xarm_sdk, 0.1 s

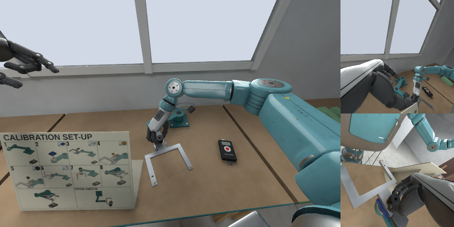R 463 -91 149, 0 0 -100, -37 93 0, 24, tips 16 26 125, 24 65 126, 6 65 125. L 499 172 452, -41 -71 -58, -87 50 0, 43, tips 15 -7 124, 15 -87 126, 6 -43 74. Base. Head -20 40. Camera 156 -29 549, 72 -26 -64, -34 -94 0
right.set_servo_cartesian([462.5, -91.2, 148.8, -179.9, -0.1, -158.2])
right.set_gripper_position(212)
right.move_thumb(15.6, 26.0, 124.6)
right.move_index(24.0, 64.7, 125.7)
right.move_middle(5.7, 65.2, 125.2)
left.set_servo_cartesian([498.8, 171.9, 451.6, -179.7, -54.8, -120.3])
left.set_gripper_position(378)
left.move_thumb(15.4, -7.2, 124.4)
left.move_index(15.1, -86.7, 125.7)
left.move_middle(6.4, -43.1, 74.0)
base.move(0.0, 0.0, 0.0)
head.move(-20.0, 40.1)

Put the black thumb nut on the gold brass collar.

right.set_servo_cartesian([463.4, -91.6, 146.8, -179.9, -0.1, -181.2])
right.set_gripper_position(81)
right.move_thumb(17.1, 39.2, 121.4)
right.move_index(22.9, 57.1, 123.6)
right.move_middle(6.5, 60.0, 123.0)
left.set_servo_cartesian([499.3, 171.8, 451.5, -179.7, -54.8, -120.2])
left.move_thumb(15.2, -6.8, 124.4)
left.move_index(15.4, -86.5, 125.6)
left.move_middle(6.4, -43.3, 73.3)
base.move(0.1, 0.0, 0.0)
